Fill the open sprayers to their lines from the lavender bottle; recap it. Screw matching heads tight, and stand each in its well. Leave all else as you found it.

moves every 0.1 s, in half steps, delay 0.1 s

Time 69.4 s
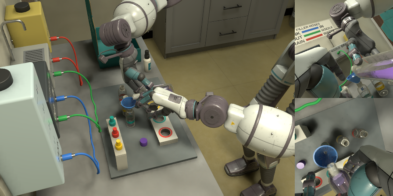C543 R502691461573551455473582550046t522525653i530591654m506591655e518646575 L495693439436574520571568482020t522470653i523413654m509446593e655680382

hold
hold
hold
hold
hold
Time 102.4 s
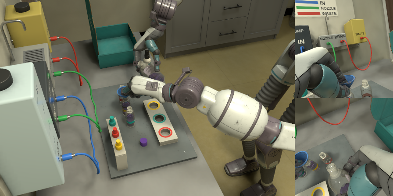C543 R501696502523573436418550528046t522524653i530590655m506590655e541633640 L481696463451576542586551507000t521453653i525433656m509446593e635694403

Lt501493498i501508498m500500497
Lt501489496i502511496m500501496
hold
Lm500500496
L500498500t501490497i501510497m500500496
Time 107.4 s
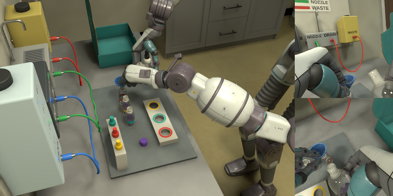C543 R500697501527573437422555529046t522524653i530590655m506590655e539633638 L477695479457579544589545508000t521454654i525433655m509445579e626697414

R483500474512500471500e455496443 L512478485498502502500t501507500i499492500m500501506
R483502474512500469500e457496442 L519480482491502507500t501509500i499489500m500500507
R483498477512500469500e461496442 L521484481482504514500t501507499i499491499m500503507
R484494482512500471500e465498445 L525498479473506523500t500503499m500502505
R487494488512500471500e469496449 L525506479466508530500m500502505
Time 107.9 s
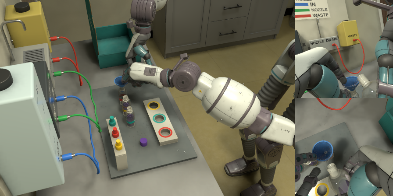C543 R497697495546569445438570536046t522524653i530590655m506590655e529633625 L481691474452579538586551503008t522463653i524422655m509446587e629696409

R487494490512500473500 L527516481466508530500i500499500m500500503
R485490492512500473500 L522510485470506528500m500499502
R485490494512500473500 L516510488477504519500m500499502
R486492496512498473500 L509508493486502512500
R488492496509498477500 L503502496493502507500m499499502
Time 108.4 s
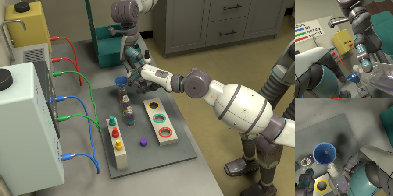C543 R494694493562562451455579543046t522524653i530590655m506590655e522632613 L486693470437575521573566483009t521463653i524421654m509447591e639696405

R489494494509500481500
R492494497506500485500 L500500498
R496496497503500490500
hold
hold
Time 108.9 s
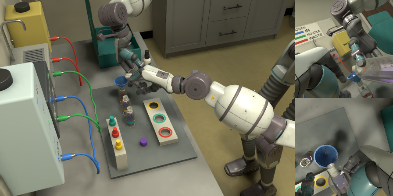C543 R493693492570555455466582547046t522524653i530590655m506590655e519632605 L486694469436574520572567481010t521463653i524421654m508446593e640695404

hold
hold
R498500500502500498500
R494494499506500489500
R492490499509500479500
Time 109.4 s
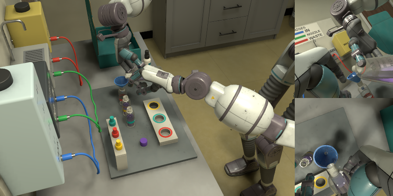C543 R492693492570555455467581548046t522524653i530590655m506590655e519632605 L486694469436574520572567481010t521463653i524421654m508446593e640695404

R492488497509500477500
R494490497507498479500
R496490497506498485500
R496492499506500489500
R498494500503500490500
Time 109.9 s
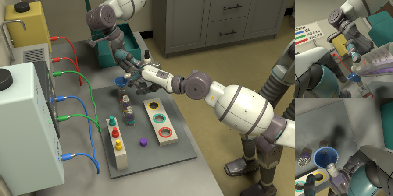C543 R491690492579545459480583553046t522524653i530590655m506590655e516632596 L486694469436574520572567481010t521463653i524421654m508446593e640695404

R498496500503500492500
R500498500503500494500
R500498498503500496500
L500500500
hold
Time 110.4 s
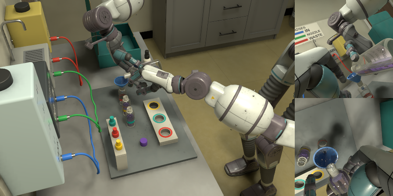C543 R491689492581542460485582555046t522524653i530590655m506590655e515631593 L486694469436574520572567481010t521463653i524421654m508446593e640695404

hold
hold
hold
R500498500500500498500
hold
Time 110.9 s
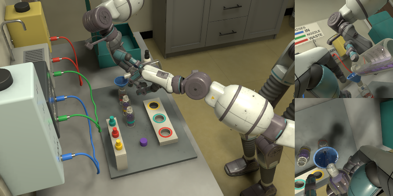C543 R491689492581542460485582555046t522524653i530590655m506590655e515631593 L486694469436574520572567481010t521463653i524421654m508446593e640695404

hold
hold
hold
R500500500500500498500
hold
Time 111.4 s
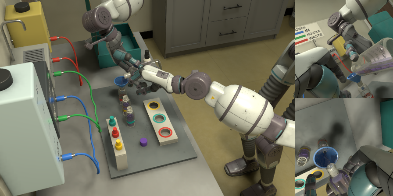C543 R491689492582541460486582555046t522524653i530590655m506590655e515632592 L486694469436574520572567481010t521463653i524421654m508446593e640695404

hold
R500498500e496490499
Re494484499
R500498502500500498500
hold
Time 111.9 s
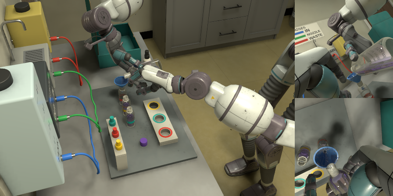C543 R491689492582540460487582555046t522524653i530590655m506590655e515630592 L486694469436574520572567481010t521463653i524421654m508446593e640695404

hold
hold
hold
hold
hold
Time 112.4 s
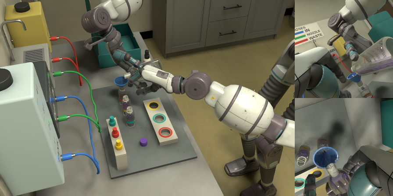C543 R491689492583540460487582555046t522524653i530590655m506590655e515630592 L486694469436574520572567481010t521463653i524421654m508446593e640695404

hold
R498498500
hold
R500498498500500498500
hold
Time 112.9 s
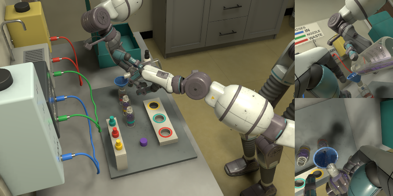C543 R491689492583540460487582555046t522524653i530590655m506590655e514630592 L486694469436574520572567481010t521463653i524421654m508446593e640695404

R500500500
hold
hold
hold
hold
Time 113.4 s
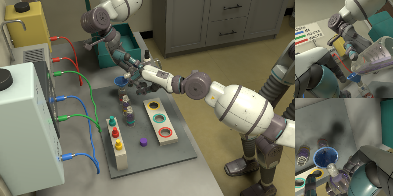C543 R491689492583539460488582555046t522524653i530590655m506590655e514630592 L486694469436574520572567481010t521463653i524421654m508446593e640695404

hold
R500498500502500498500
hold
hold
hold
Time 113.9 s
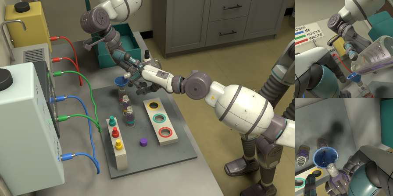C543 R491688492583539460488582556046t522524653i530590655m506590655e514630591 L486694469436574520572567481010t521463653i524421654m508446593e640695404

R500500500
hold
hold
hold
hold
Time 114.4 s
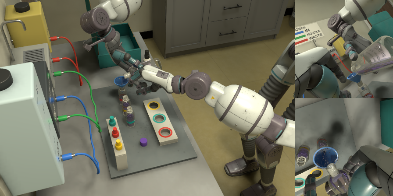C543 R491688492583539460488582556046t522524653i530590655m506590655e514630591 L486694469436574520572567481010t521463653i524421654m508446593e640695404

hold
R500500500500500498500
hold
hold
hold
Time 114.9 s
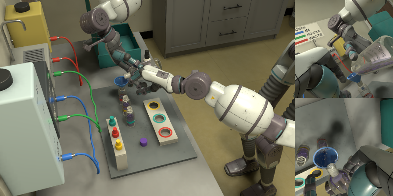C543 R491689492583538460489582556046t522524653i530590655m506590655e514630591 L486694469436574520572567481010t521463653i524421654m508446593e640695404

R500498500e496486501
Re494478501
hold
Re494482501
hold
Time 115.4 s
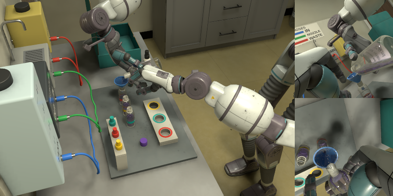C543 R491688492584538460489582556046t522524653i530590655m506590655e513627591 L486694469436574520572567481010t521463653i524421654m508446593e640695404

hold
hold
hold
hold
hold
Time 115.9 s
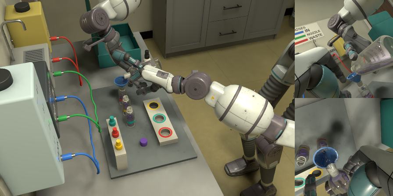C543 R491688492583538460489582556046t522524653i530590655m506590655e513625591 L486694469436574520572567481010t521463653i524421654m508446593e640695404

R498498500500500498500
hold
hold
hold
hold
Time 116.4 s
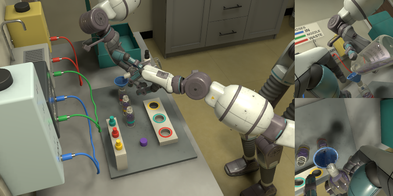C543 R491688492584538461490582557046t522524653i530590655m506590655e513625591 L486694469436574520572567481010t521463653i524421654m508446593e640695404

hold
hold
R500500500500500498500
hold
hold
